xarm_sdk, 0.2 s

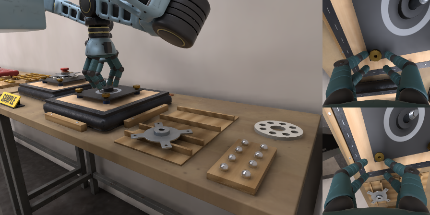R 272 -108 120, 1 0 -100, 98 -21 1, 36, tips 19 -26 131, 19 26 131, -19 26 131, -19 -26 131. L 430 68 83, 0 0 -100, -98 21 0, 34, tips 18 25 131, 19 -25 131, -19 -24 131, -19 24 131. Base. Camera -182 -669 255, 76 58 -30, 60 -80 -3
right.set_servo_cartesian([271.6, -108.0, 119.8, 179.4, -0.3, 78.1])
right.set_gripper_position(272)
right.move_thumb(18.6, -26.1, 131.1)
right.move_index(18.6, 25.8, 130.9)
right.move_middle(-18.6, 25.6, 131.0)
right.move_ring(-18.6, -25.9, 130.9)
left.set_servo_cartesian([429.7, 68.3, 83.5, -179.9, 0.3, -102.1])
left.set_gripper_position(256)
left.move_thumb(18.4, 24.9, 131.3)
left.move_index(18.6, -24.9, 131.2)
left.move_middle(-18.6, -23.7, 130.6)
left.move_ring(-18.6, 24.2, 130.5)
base.move(0.0, 0.0, 0.0)

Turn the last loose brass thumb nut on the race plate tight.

right.set_servo_cartesian([278.6, -108.9, 123.4, 179.5, -0.3, 101.1])
right.set_gripper_position(271)
right.move_thumb(18.6, -26.1, 131.2)
right.move_index(18.6, 26.3, 130.3)
right.move_middle(-18.6, 26.0, 131.0)
right.move_ring(-18.6, -26.1, 130.9)
left.set_servo_cartesian([429.5, 68.2, 83.7, -179.9, 0.3, -102.1])
left.set_gripper_position(259)
left.move_thumb(19.2, 25.0, 131.2)
left.move_index(18.6, -25.2, 131.1)
left.move_middle(-18.6, -24.0, 130.6)
left.move_ring(-18.6, 24.4, 130.5)
